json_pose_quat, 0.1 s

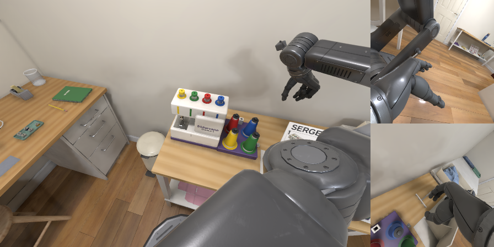R 169 -674 1040, 0 0 -100, -50 -87 0, 38, tips 15 20 124, 24 74 125, 6 73 125, -10 40 66, -21 39 60. L -80 334 540, -77 44 -46, 51 86 -3, 96, tips 15 12 123, 21 -106 124, 4 -106 125, -13 -107 122, -28 -104 102. Base. Head -37 49. Camera 59 -49 1419, 51 -40 -76, -61 -80 1
{"right": {"position": [0.169, -0.674, 1.040], "rotation": [0.000, 0.966, -0.257, 0.001], "gripper": 0.038, "thumb": [0.015, 0.020, 0.124], "index": [0.024, 0.074, 0.125], "middle": [0.006, 0.073, 0.125], "ring": [-0.010, 0.040, 0.066], "little": [-0.021, 0.039, 0.060]}, "left": {"position": [-0.080, 0.334, 0.540], "rotation": [0.502, -0.232, -0.824, -0.125], "gripper": 0.096, "thumb": [0.015, 0.012, 0.123], "index": [0.021, -0.106, 0.124], "middle": [0.004, -0.106, 0.125], "ring": [-0.013, -0.107, 0.122], "little": [-0.028, -0.104, 0.102]}, "base": [0.000, 0.000, 0.000], "head": [-0.650, 0.851]}

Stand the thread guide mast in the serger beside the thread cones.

{"right": {"position": [0.169, -0.675, 1.039], "rotation": [0.000, 0.966, -0.258, 0.000], "index": [0.024, 0.073, 0.125], "middle": [0.006, 0.074, 0.125]}, "left": {"rotation": [0.503, -0.232, -0.824, -0.125]}, "base": [0.019, -0.006, -0.048]}
